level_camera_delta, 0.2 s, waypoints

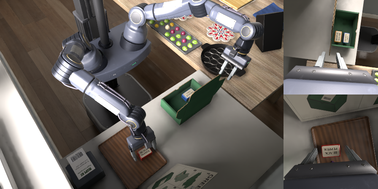R 3 1000 389, 16 95 -26, -85 0 -53, 91. L 379 834 696, -24 95 -21, -65 1 76, 35. Base. Camera 1034, -1 82 58, 100 1 0

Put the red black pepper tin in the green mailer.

R500507500500500500500 L500500500
